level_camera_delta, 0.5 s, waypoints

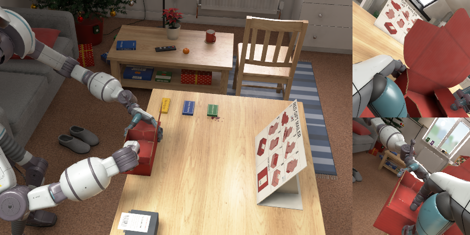R -172 1322 1258, 4 97 24, 14 -24 96, 20, tips 21 31 153, 22 89 155, 9 54 93. L -140 1347 1453, -11 30 -95, -99 0 12, 119, tips 17 21 146, 32 -142 146, 6 -139 151. Base. Camera 2161, 1 64 76, 100 -2 0

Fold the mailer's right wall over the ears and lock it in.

R502521503458500506480t500507499i501492499m500499496 L500501499499500501500t500488504i499508503m499511502 B500500500
